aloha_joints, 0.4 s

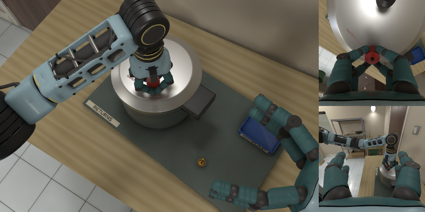R joints 33 19 -1 101 -74 89 -134, 476 -90 436, -1 100 -7, 100 1 -4, 112, tips 19 -66 131, 19 66 131, -19 66 131, -19 -66 131. L joints 65 12 -46 59 48 -106 163, 595 139 212, 0 0 -100, 68 -74 0, 12, tips 19 15 130, 19 -13 131, -19 -5 131, -19 7 131. Torso joints 794. Base. Camera 344 -61 807, 32 24 -92, 52 -86 -5
[1.143, 0.215, -0.803, 1.032, 0.842, -1.852, 2.852, 0.11, 0.019, 0.015, 0.130, 0.019, -0.013, 0.131, -0.019, -0.005, 0.131, -0.019, 0.007, 0.131, 0.584, 0.331, -0.016, 1.771, -1.294, 1.546, -2.331, 1.00, 0.019, -0.066, 0.131, 0.019, 0.066, 0.131, -0.019, 0.066, 0.131, -0.019, -0.066, 0.131, 0.794, 0.000, 0.000, 0.000]

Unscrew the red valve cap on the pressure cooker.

[1.144, 0.215, -0.803, 1.032, 0.842, -1.852, 2.852, 0.16, 0.019, 0.018, 0.130, 0.019, -0.017, 0.131, -0.019, -0.006, 0.129, -0.019, 0.009, 0.129, 0.584, 0.331, -0.016, 1.771, -1.293, 1.547, -2.331, 1.00, 0.019, -0.066, 0.131, 0.019, 0.066, 0.131, -0.019, 0.066, 0.131, -0.019, -0.066, 0.131, 0.794, 0.000, 0.000, 0.000]
